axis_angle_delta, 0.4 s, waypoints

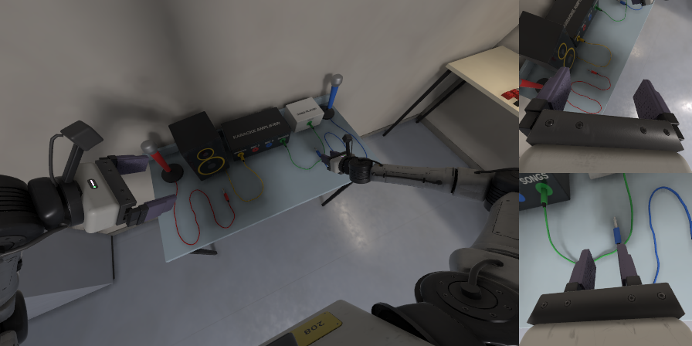R 466 -461 92, 78 0 -63, 0 -100 0, 34. L 413 111 442, 27 -69 -67, -95 -31 -6, 94. Camera 217 -25 744, 41 -17 -90, -39 -92 0

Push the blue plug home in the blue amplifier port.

right position: -0.2 -1.5 -1.4; rotation: 0.17 0.78 0.61 0.4
left position: 0.0 0.0 0.0
